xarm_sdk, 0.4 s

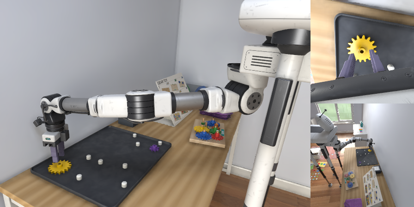R 801 382 59, 0 0 -100, 54 -84 0, 36. Base. Camera 59 761 553, 56 -77 -32, -80 -60 5
arm.set_servo_cartesian([800.8, 382.2, 59.0, -179.9, 0.1, 32.5])
arm.set_gripper_position(277)
base.move(0.0, 0.0, 0.0)

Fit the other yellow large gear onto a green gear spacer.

arm.set_servo_cartesian([799.4, 382.7, 31.6, -179.9, 0.1, 32.5])
